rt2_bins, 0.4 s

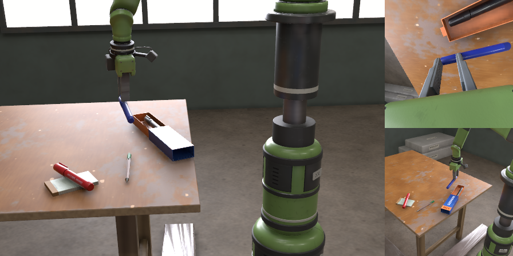R 460 -114 79, 6 -16 -99, -28 94 -17, 31. Camera 293 1181 457, -2 -94 -34, -100 3 -2

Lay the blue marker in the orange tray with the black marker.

0 107 127 125 122 138 139 190
